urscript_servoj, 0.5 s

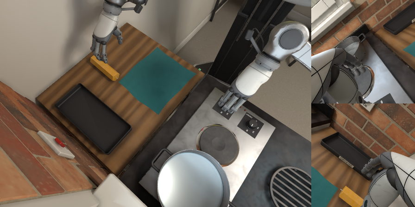R joints 9 46 0 118 35 -85 27, 572 -460 1030, -1 0 -100, 100 -10 -1, 88, tips 10 -1 134, 25 103 136, 6 103 135, -11 103 131. L joints 51 33 -67 130 24 -100 82, 529 18 1050, 0 0 -100, -99 15 0, 71, tips 11 -7 134, 25 -94 136, 6 -94 135, -11 -95 131. Torso joints 854. Base. Camera 891 -66 1620, -33 -20 -92, -52 85 0
servoj([0.1599, 0.8028, -0.0005, 2.0647, 0.6177, -1.4797, 0.4777]) # right
rq_move(39) # right
set_thumb([0.010, -0.001, 0.134]) # right
set_index([0.025, 0.103, 0.136]) # right
set_middle([0.006, 0.103, 0.135]) # right
set_ring([-0.011, 0.103, 0.131]) # right
servoj([0.8921, 0.5737, -1.1679, 2.2677, 0.4166, -1.7477, 1.4272]) # left
rq_move(80) # left
set_thumb([0.011, -0.007, 0.134]) # left
set_index([0.025, -0.094, 0.136]) # left
set_middle([0.006, -0.094, 0.135]) # left
set_ring([-0.011, -0.095, 0.131]) # left
set_torso([0.854])
set_base([0.000, 0.000, 0.0000])

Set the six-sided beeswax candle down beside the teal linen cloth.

servoj([0.1113, 0.7512, -0.0108, 1.8114, 0.5361, -1.2443, 0.3979]) # right
rq_move(46) # right
set_thumb([0.010, 0.000, 0.133]) # right
set_index([0.025, 0.101, 0.135]) # right
set_ring([-0.011, 0.102, 0.131]) # right
servoj([0.8607, 0.4021, -1.3626, 2.2989, 0.2641, -1.8182, 1.4883]) # left
rq_move(152) # left
set_thumb([0.013, -0.020, 0.134]) # left
set_index([0.025, -0.080, 0.136]) # left
set_middle([0.006, -0.079, 0.135]) # left
set_ring([-0.011, -0.080, 0.131]) # left
set_base([0.000, 0.000, -0.0004])
